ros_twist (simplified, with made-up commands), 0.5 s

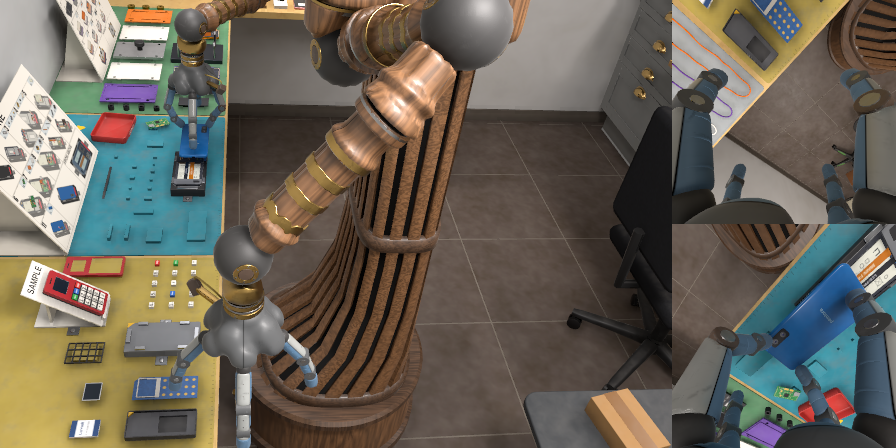R 405 -285 905, 0 3 -100, 100 1 0, 55, tips 0 -36 179, 116 0 177, 0 39 179, -116 0 177. L 262 686 1020, 0 0 -100, 0 -100 0, 195, tips 0 110 179, 110 0 179, 0 -110 179, -110 0 179. Base. Camera 255 1367 1937, -13 -76 -64, -99 9 9

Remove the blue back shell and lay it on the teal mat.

right_twist: {linear: {x: -0.025, y: -0.212, z: -0.017}, angular: {x: -0.01, y: 0.02, z: 0.00}}
right_gripper: {position: 0.041}
right_thumb: {thumb_x: 0.000, thumb_y: 0.000, thumb_z: 0.000}
right_index: {index_x: 0.000, index_y: 0.000, index_z: 0.000}
right_middle: {middle_x: 0.000, middle_y: 0.000, middle_z: 0.000}
right_ring: {ring_x: 0.000, ring_y: 0.000, ring_z: 0.000}
left_twist: {linear: {x: 0.000, y: -0.001, z: 0.000}, angular: {x: 0.00, y: 0.00, z: 0.00}}
left_gripper: {position: 0.195}
left_thumb: {thumb_x: 0.000, thumb_y: 0.000, thumb_z: 0.000}
left_index: {index_x: 0.000, index_y: 0.000, index_z: 0.000}
left_middle: {middle_x: 0.000, middle_y: 0.000, middle_z: 0.000}
left_ring: {ring_x: 0.000, ring_y: 0.000, ring_z: 0.000}
cmd_vel: {linear: {x: 0.000, y: 0.000}, angular: {z: 0.000}}
